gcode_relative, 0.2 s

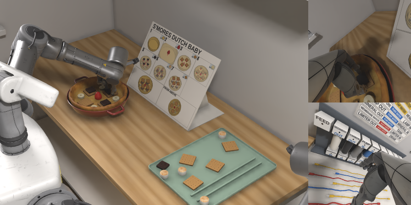R 714 -409 237, 0 0 -100, 97 -26 0, 104, tips 9 -10 133, 25 112 135, 7 113 135, -11 113 131. L 577 664 39, 0 0 -100, 12 -99 0, 20, tips 14 -24 134, 16 -75 136, 7 -47 76, -11 -44 68. Base. Camera -81 -942 1163, 39 72 -57, 87 -48 -1

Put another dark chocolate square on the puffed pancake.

T2 G91 G1 X0.0 Y0.0 Z0.0 A0.0 B0.0 C0.0 S24.5
T2 M100 (thumb) -0.2 2.6 0.0
T2 M100 (index) 0.1 -4.2 0.0
T2 M100 (middle) 0.1 0.0 2.1
